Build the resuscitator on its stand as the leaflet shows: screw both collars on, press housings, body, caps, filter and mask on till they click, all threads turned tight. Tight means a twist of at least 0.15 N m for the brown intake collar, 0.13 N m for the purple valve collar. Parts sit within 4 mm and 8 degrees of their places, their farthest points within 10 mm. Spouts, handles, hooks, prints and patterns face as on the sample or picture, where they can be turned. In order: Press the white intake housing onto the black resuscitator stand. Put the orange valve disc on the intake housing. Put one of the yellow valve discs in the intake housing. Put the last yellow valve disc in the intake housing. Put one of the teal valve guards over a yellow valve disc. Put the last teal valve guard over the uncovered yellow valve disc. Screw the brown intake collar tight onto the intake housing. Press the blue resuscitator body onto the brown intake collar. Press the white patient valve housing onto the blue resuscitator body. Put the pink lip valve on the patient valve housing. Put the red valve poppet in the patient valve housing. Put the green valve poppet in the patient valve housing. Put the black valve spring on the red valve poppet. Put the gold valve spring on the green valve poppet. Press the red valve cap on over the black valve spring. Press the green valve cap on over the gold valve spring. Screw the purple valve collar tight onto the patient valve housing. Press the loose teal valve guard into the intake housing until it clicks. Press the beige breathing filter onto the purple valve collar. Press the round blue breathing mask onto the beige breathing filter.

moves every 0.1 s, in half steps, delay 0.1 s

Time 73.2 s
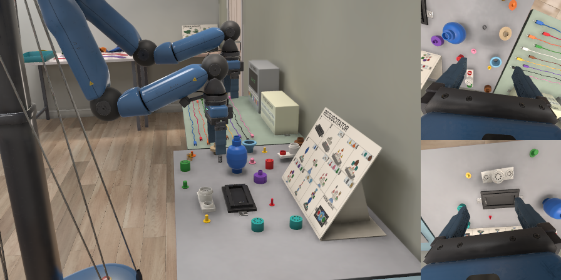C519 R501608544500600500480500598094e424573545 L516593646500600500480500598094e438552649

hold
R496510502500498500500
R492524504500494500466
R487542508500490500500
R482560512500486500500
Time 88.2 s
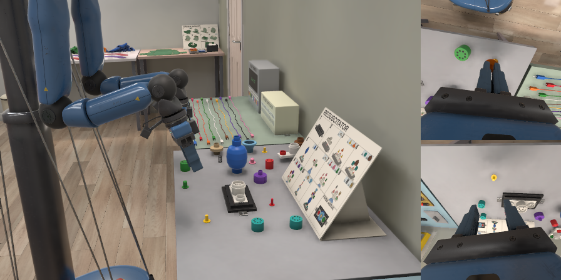C519 R486614520534594493478515596052e390577541 L471633635500600500495500600008e389577647

B535485432
B536483428
B538483426
B538483426
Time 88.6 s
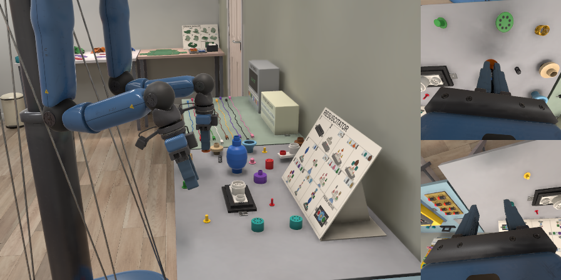C519 R485614492532594486499515599052e395577533 L494633607500600500517500599008e416577637

B538483427
B536484429
B535485432
B532487438
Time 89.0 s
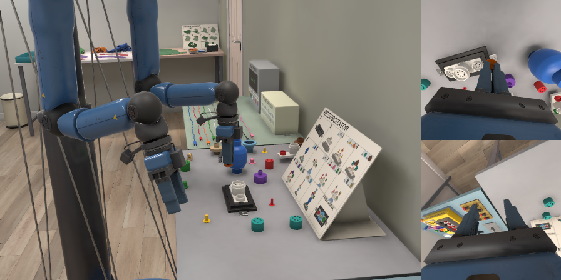C519 R477614463527594479522515596052e398577524 L512633573500600500538500592008e442577620

B528488444
L497498501 B524490452
B520492461
B516494470
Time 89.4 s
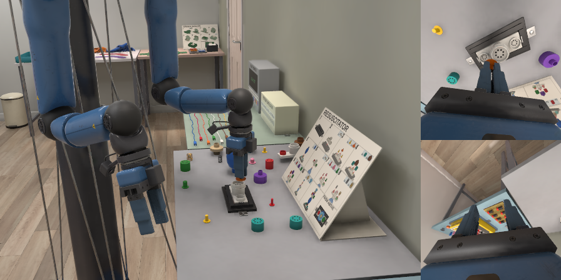C519 R466614443524594475537515592052e399577516 L519633546500600500553499585008e459577603

B511496480
B505498491
hold
hold
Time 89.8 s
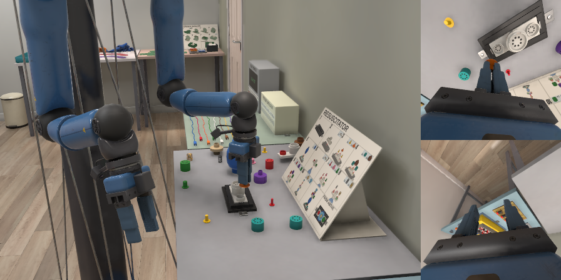C519 R463614437522594474542515590052e399577513 L520633538500600501557499582008e465577596

hold
hold
hold
L498502511
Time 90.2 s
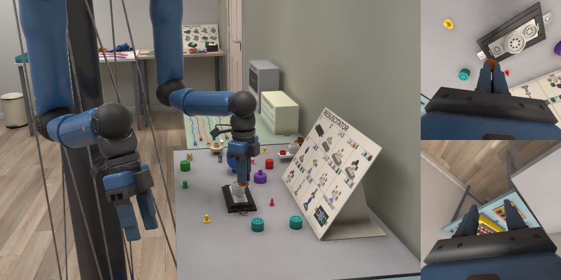C519 R462614438523594473542515590052e399577513 L520633539500600500557500582008e465577596

L495504525500498500500
L492504540
L490504551500498500500
L490504554500498500500
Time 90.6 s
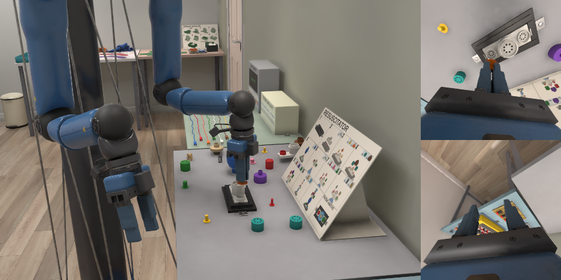C519 R463614438522594474542515590052e399577513 L519634545500600500556500583008e462577599

L491504549500498500500
L494508534500498500500
L496512517
L497508508
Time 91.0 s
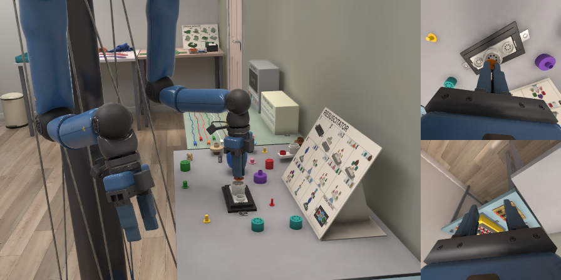C519 R463614438523594474542515590052e399577513 L517635554500600500555500583008e455576604

L501502503
hold
L500500500
hold
hold
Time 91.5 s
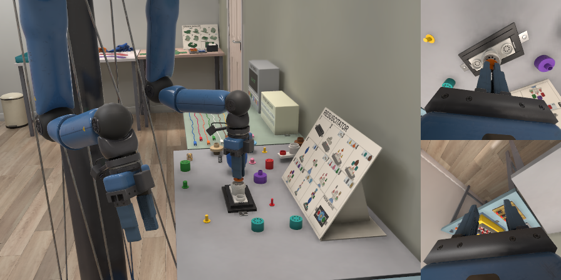C519 R463614438522594474542515590052e399577513 L517636555500600500555500583008e454576604

L499502502
L498506503
L497512501
L497518501
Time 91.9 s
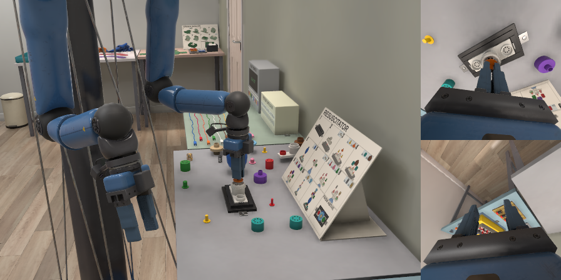C519 R463614438522594474542515590052e399577513 L517637555500600500555500584008e454575604

L500520500
L500518500
L500510500
hold
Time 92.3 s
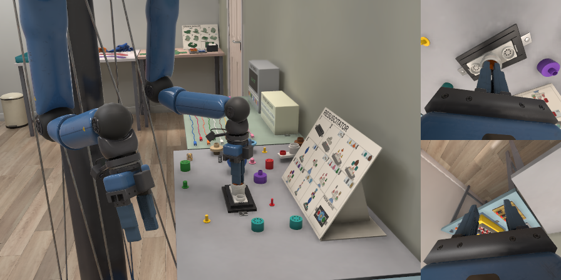C519 R463614438522594474542515590052e399577513 L516641555500600500555500583008e454575604

hold
L500500500500500500506
hold
hold
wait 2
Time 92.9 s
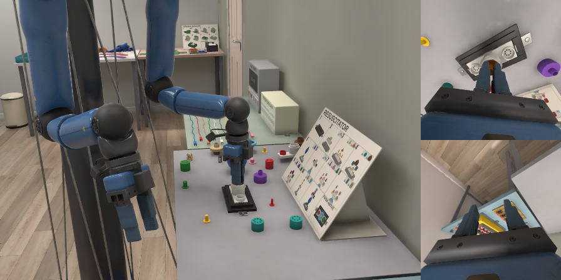C519 R463614438522594474542515590052e399577513 L516641555500600500555500583014e454575604

hold
L500492500
L502476501
L510470517
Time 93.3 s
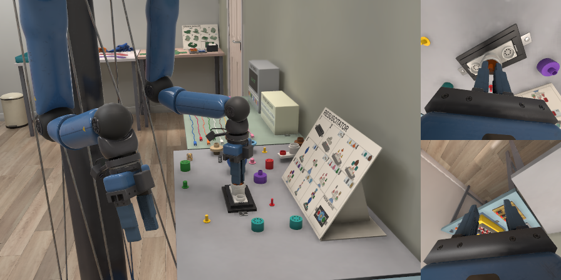C519 R463614438522594474542515590052e399577513 L517640555500600500555500583014e454575604

L524478543
L537490564
L545500579502500501500
L547506587
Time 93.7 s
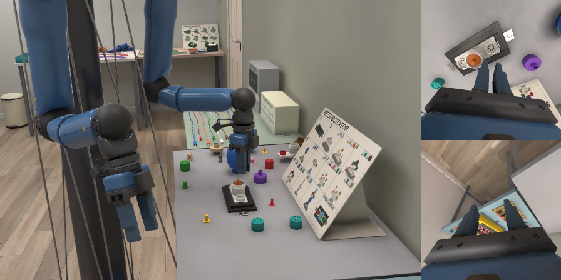C519 R463614438523594474542515590052e399577513 L523636565500600500555500583014e452575602

L545508591
L543508594500500500507
L540508595
L537508595503500499500
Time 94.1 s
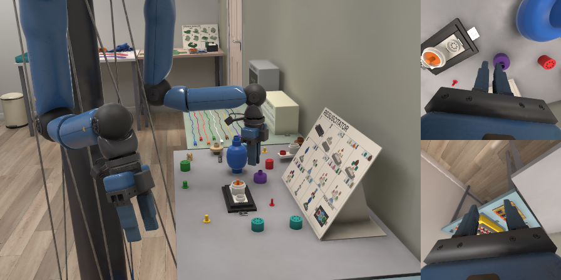C519 R463614438523594474542515590052e399577513 L532638586499600499555501584014e453576596

L533508597
L532508599
L526508600
L522506599
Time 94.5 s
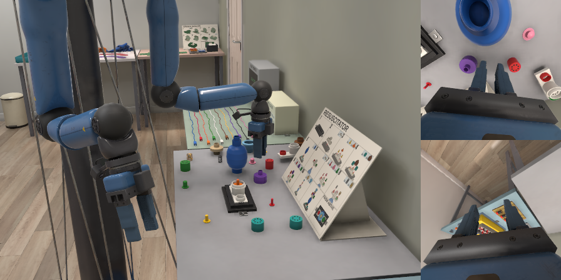C519 R463614438523594474542515590052e399577513 L540639607499600500555501584021e460577592

L521504601
L518506602
L516508601
L519512600
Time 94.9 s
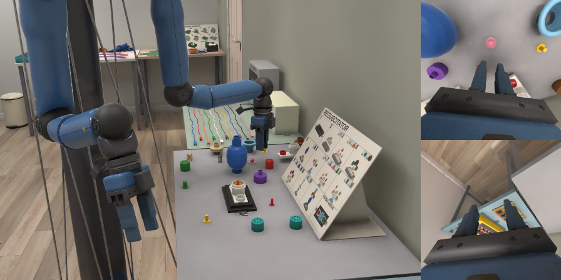C519 R463614438523594474542515590052e399577513 L544641629499600500555501584021e471577595

L519514600
L519516590
L519518578
L516518559
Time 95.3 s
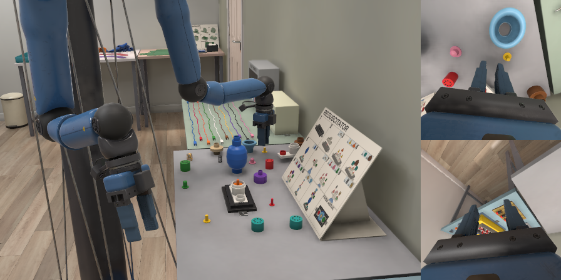C519 R463614438523594474542515590052e399577513 L548644650499600500555501584021e482575603

L510518538
L506514523
hold
hold
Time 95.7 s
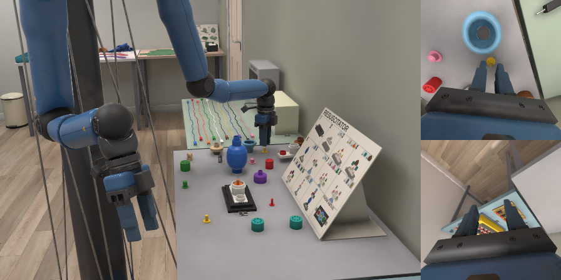C519 R463614438522594474542515590052e399577513 L550648658499600500555500584021e488573610

hold
L499510497
L501520498
L501524498499500497500
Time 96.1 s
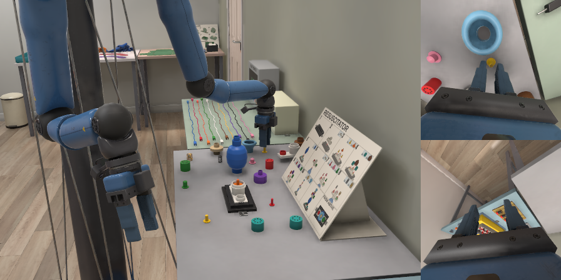C519 R463614438523594474542515590052e399577513 L550649658499600500555500584021e488573610

L500520500
L500512500500500500500
L500504500
L500502500
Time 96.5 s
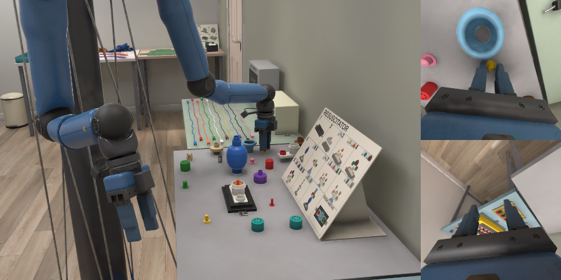C519 R463614438522594474542515590052e399577513 L550653658500600500555500584021e489573610

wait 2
L500498500500500500494
hold
L500500500
L500500500500500500494
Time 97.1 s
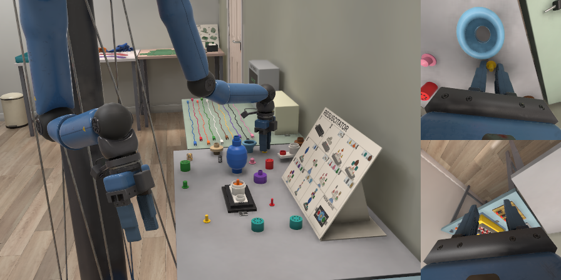C519 R463614438522594474542515590052e399577513 L550653658500600500555500584018e489573610

L500500500500500500495
L500500500500500500496
L500500500500500500497
hold
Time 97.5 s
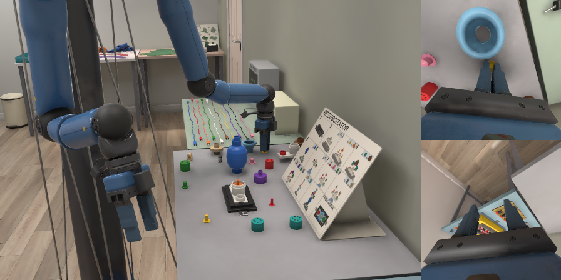C519 R463614438522594474542515590052e399577513 L550653658500600500555500584009e489573610

hold
L500500500500500500497
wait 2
L498486492
L496472481500504500500
L489466459500508500500
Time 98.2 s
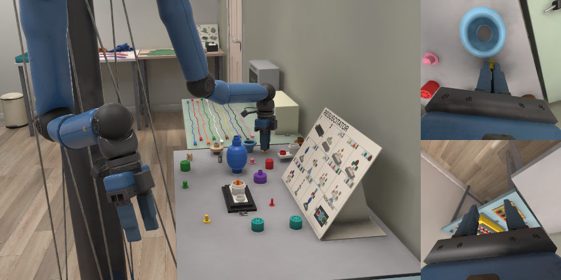C519 R463614438522594474542515590052e399577513 L550651656500600500555500583008e489573610

L484466438500512500500
L480466419499514502500
L478466408499516502500
L477470405499518502500
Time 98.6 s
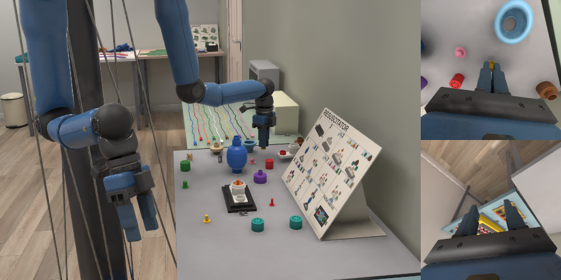C519 R463614438522594474542515590052e399577513 L546644641500600500563500578008e480576602

L477474402499520502500
L476480399500520500500
L475486398498520499500
L475488398497520501500
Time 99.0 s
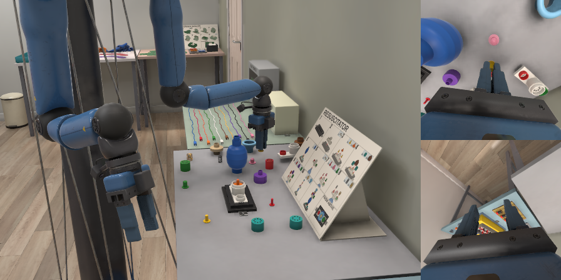C519 R463614438522594474542515590052e399577513 L541638620499600501574500567008e468577594

L475490398499520502500
L475492398499520502500
L475492398497520501500
L476490399497518501500
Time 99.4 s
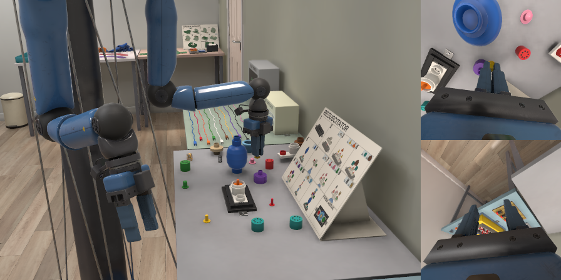C519 R463614438522594474542515590052e399577513 L536636597499600501584500555008e457577593

L475490398497518501500
L475490398498520499500
L472492399498520499500
L472492399497518501500
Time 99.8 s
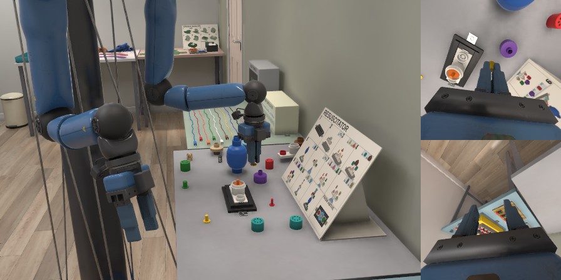C519 R463614438522594474542515590052e399577513 L530633575500600501591500542008e454576597

L469494399497518501500
L465498402498520499500
L461506408498520499500
L464524428499518502500
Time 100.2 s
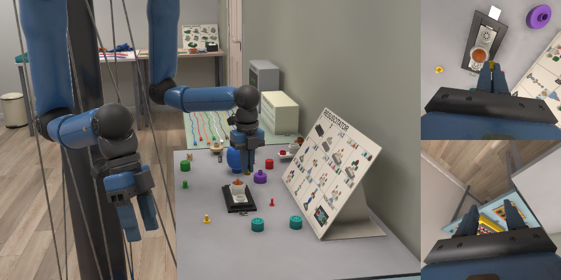C519 R463614438522594474542515590052e399577513 L523633553501600501596499528008e457576600

L472540449499514502500
L485542473
L495534489
L499520497
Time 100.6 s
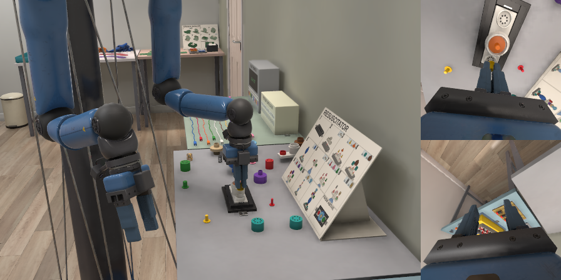C519 R463614438522594474542515590052e399577513 L518640544500600501598500521008e461577600

L500506500
hold
hold
L500502500
L500506500
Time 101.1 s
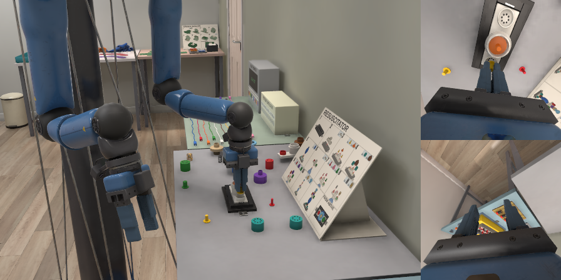C519 R463614438522594474542515590052e399577513 L518642544500600500598500521008e461577600

L500510500
L500512500
L500514500
L500516500
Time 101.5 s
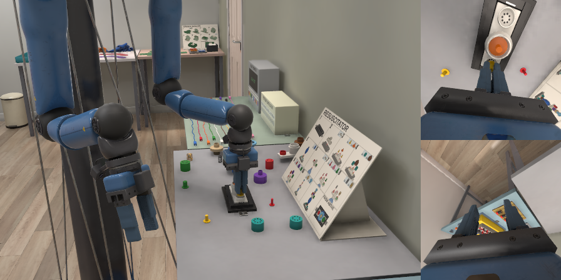C519 R463614438522594474542515590052e399577513 L518644544500600500598500521008e461577600

L500514500
L500514500
L500508500
hold
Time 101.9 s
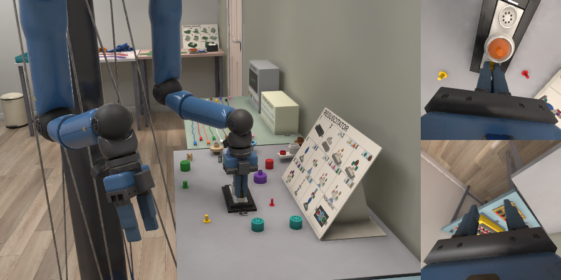C519 R463614438522594474542515590052e399577513 L518648544500600500598500521008e461577599

hold
L499502502500500500506
hold
hold
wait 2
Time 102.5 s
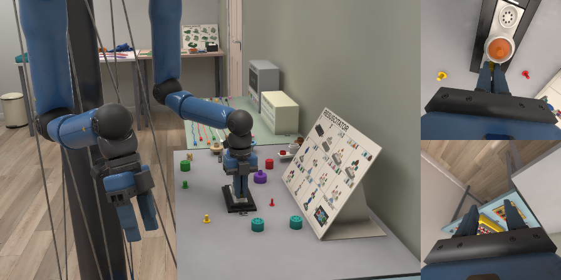C519 R463614438523594474542515590052e399577513 L518648544500600500598500521013e461577599

hold
L498492499
L497474498
L481468485500500500507
L456478465
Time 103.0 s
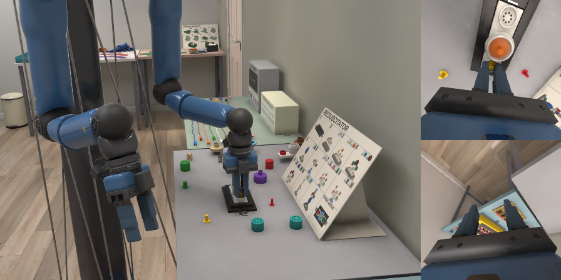C519 R463614438522594474542515590052e399577513 L517645544500600500598500521014e461577600

L435492446
L424502434
L426510435
L433516442
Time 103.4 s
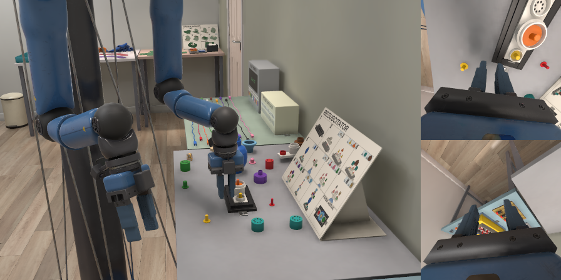C519 R463614438522594474542515590052e399577513 L504643533500600500598500521021e463577601

L447520457
L467520470
L481516482
hold
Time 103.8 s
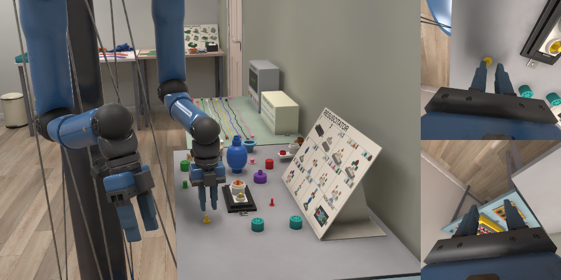C519 R463614438522594474542515590052e399577513 L493647523500600500598499521021e466577597

hold
hold
L500500500
L500502500
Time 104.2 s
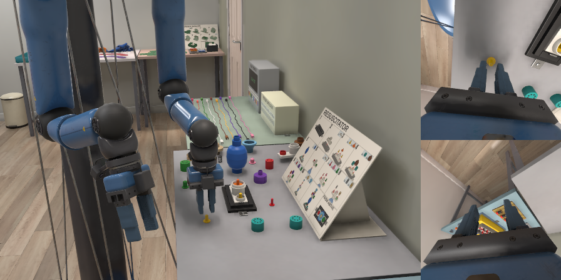C519 R463614438522594474542515590052e399577513 L492648522500600500598500521021e466577597

L500510500500502500500
L502518501
L502522501
L500522500
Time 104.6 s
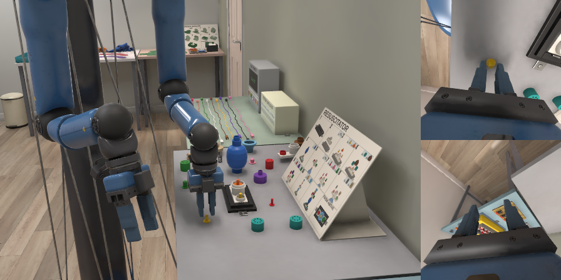C519 R463614438522594474542515590052e399577513 L492651522500600500598500520021e466577596

L500514500
hold
L500500500
L500500500500500500494
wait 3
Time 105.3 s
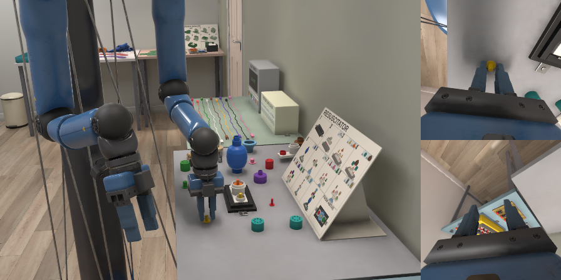C519 R463614438522594474542515590052e399577513 L492653522500600500598500520021e467577596

hold
L500500500500500500495
hold
L500500500500500500497
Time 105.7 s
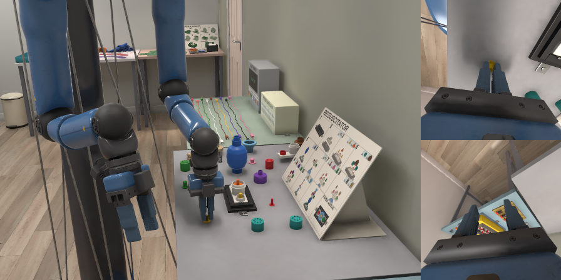C519 R463614438522594474542515590052e399577513 L492653522500600500598500520010e467577596

hold
hold
hold
L499500502500500500497
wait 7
L502486508
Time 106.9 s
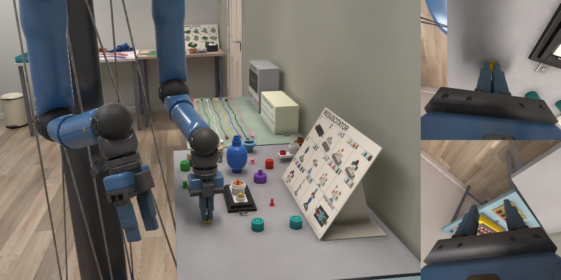C519 R463614438522594474542515590052e399577513 L492653522500600500598500520008e467577596

L507472519
L516466537
L523466559
L530464576
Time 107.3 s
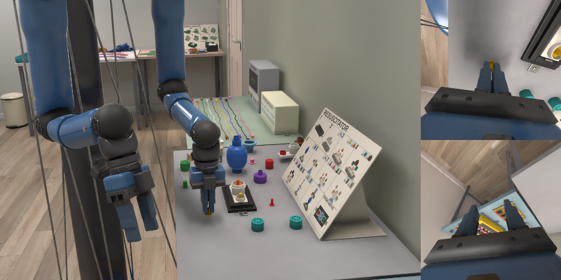C519 R463614438522594474542515590052e399577513 L494648527500600500598500520008e465577600

L535462584
L534464588
L535468591
L538478593
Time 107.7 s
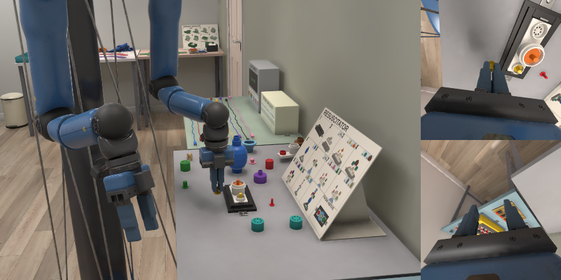C519 R463614438523594474542515590052e399577513 L501640545500600500598501520008e456575610

L541490589
L551502568
L555510544
L539522521
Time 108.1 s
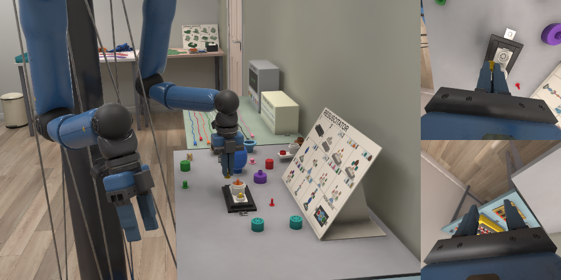C519 R462614438523594474542515590052e399577513 L510637563500600499598501520008e445573609

L518528505
L507518500
hold
hold
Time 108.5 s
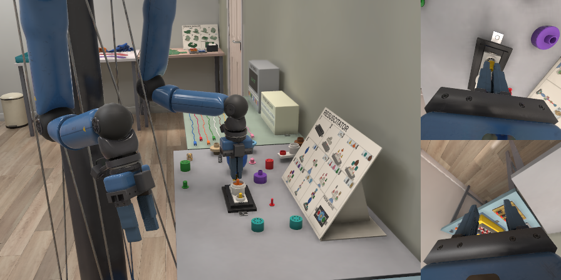C519 R463614438522594474542515590052e399577513 L516642566500600500598500520008e447574605

L498502499
L498506499
L500510500
L500514500
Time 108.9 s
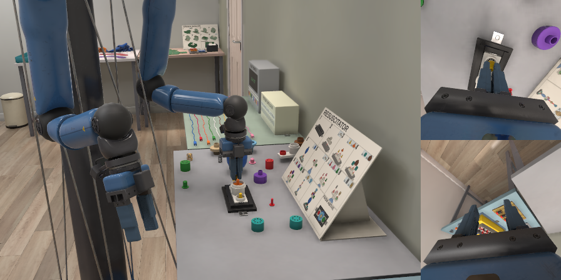C519 R462614438523594474542515590052e399577513 L515643566500600500598500520008e447574605

L500514500
L500514500
L500512500
L500512500
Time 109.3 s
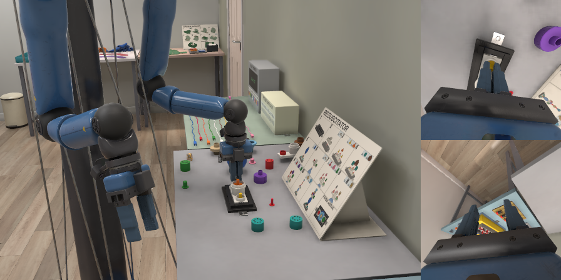C519 R463614438522594474542515590052e399577513 L516646566500600500598500520008e447574605

L500508500
hold
hold
L500500500500500500506
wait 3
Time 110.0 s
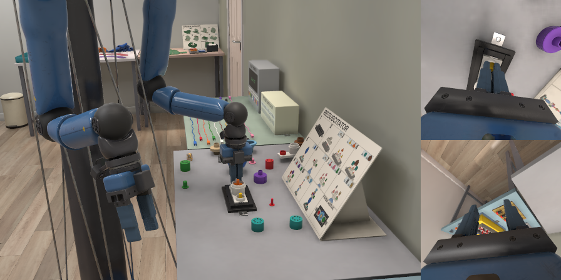C519 R463614438522594474542515590052e399577513 L516648566500600500598500520008e447574605

hold
hold
L500490500
L500474500
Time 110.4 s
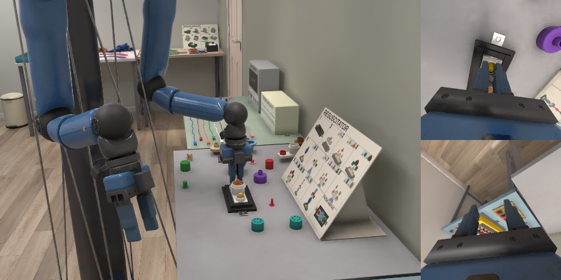C519 R463614438522594474542515590052e399577513 L516647566500600500598500520014e447574605

L497460493500496500500
L496448478500490500500
L501454455500484500500
L512476429500480500500
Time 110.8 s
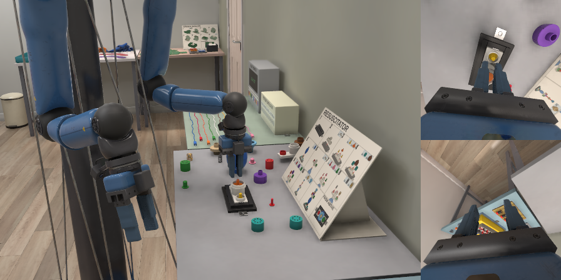C519 R463614438523594474542515590052e399577513 L515638562500600500597500525014e448574606

L520498410499478502533
L523512405499476502500
L523518405500476500500
L522520406500476500500
